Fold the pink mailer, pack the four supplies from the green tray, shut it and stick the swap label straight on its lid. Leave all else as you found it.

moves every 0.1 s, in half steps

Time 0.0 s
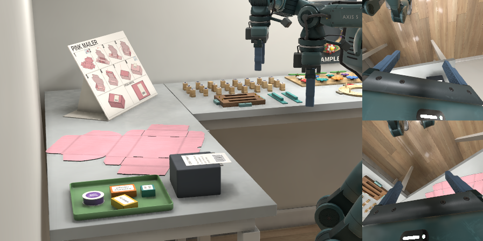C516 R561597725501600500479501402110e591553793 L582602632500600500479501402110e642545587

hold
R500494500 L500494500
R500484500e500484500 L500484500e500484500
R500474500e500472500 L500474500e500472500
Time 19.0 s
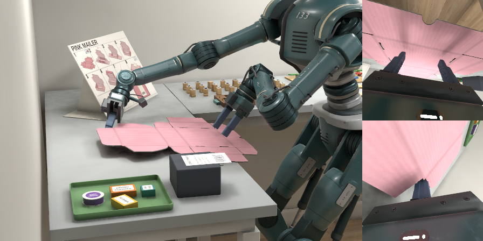C516 R437648711475565428512428431000e519595777 L526646710437576485524500403086e563612644

L443500485492500536504e492484494
L458516490493500526500
R500496500 L474532493495500514500
R506476500500494496500 L490526498
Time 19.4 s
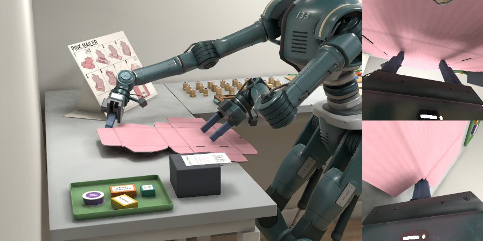C516 R437647711475565428512428431000e519595777 L517649708424562481524500403090e563611643

R512452503498488490500
R524424503499480484500 L502510498
R536408506499474482500
R550402508501472480500e485456527
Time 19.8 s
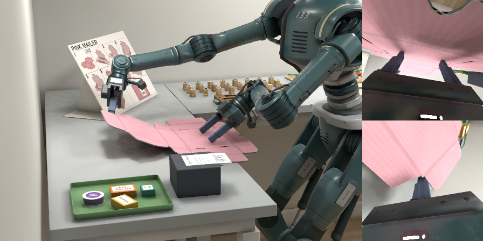C516 R441633713491566425514427433000e516588779 L516649708423560481524501403090e563611643

R560408511501472478500e490462534
R571416515503474480500e492476550
R577426518503476482500
R579440518
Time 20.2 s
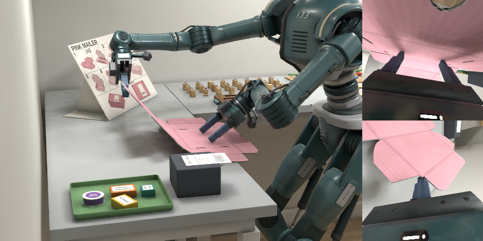C516 R456615716515567428516426435000e515583790 L516648708422560481524501403090e563611643

R577454518500494496500
R585462518
R595466520
R605476523e534512592
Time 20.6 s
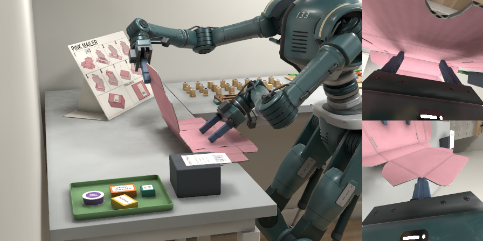C516 R474606721517567428516426435000e519587809 L516649708423561481524501403090e563611643

R609490523e536506586
R609502523
R609510523
R607520525
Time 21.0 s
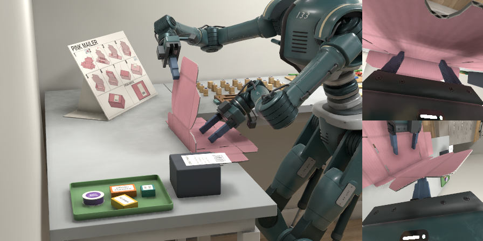C516 R495605725517567428516426435000e527589826 L516649708423561481524501403090e563611643

R605534525
R597546522
R593558520
R569548515
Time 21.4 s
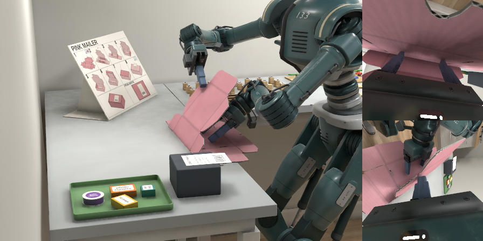C516 R519615731518567428516426435000e538591839 L516649708423561481524501403090e563611643

R532524507
hold
R498502500
R498502500500500500500
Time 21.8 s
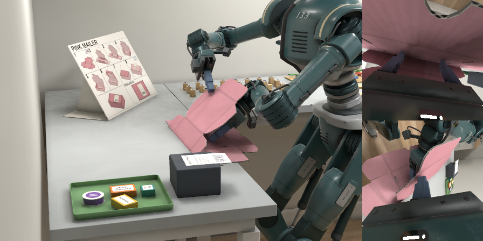C516 R523618732518567428516426435000e541592841 L516649708423561481524501403090e563611643

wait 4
R498502500
hold
hold
R462476490
R425450481500498500500
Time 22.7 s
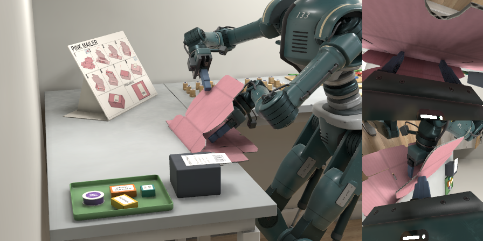C516 R518615731518567428516426435000e539592840 L516649708423561481524500403090e563611643

R403444476e443488443
R399456473
R397470473
R395480473500500500500
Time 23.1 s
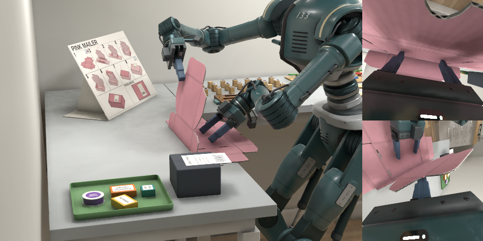C516 R496606725519567428517426435000e528590826 L516649708423561481524500403090e563611643

R391492473
R391504475
R393516485
R394524501
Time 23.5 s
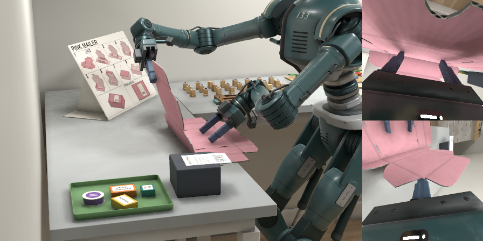C516 R473607721520567428517426435000e519588810 L516649708423561481524500403090e563611643

R408526536
R429524569502502502500
R468524593510502504500e506488534
R505526600518502509500e519494573
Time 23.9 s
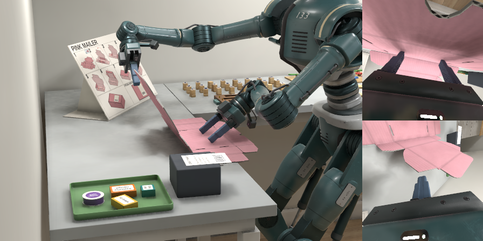C516 R462612736518570431518429432000e517585806 L516649708423561481524501403090e563611643

R538532588524502511500
R561542571528502511500 L502508498500500494503
R578550546530500511500 L502500498503500482503
R587556526528500509500 L500490498505498468500
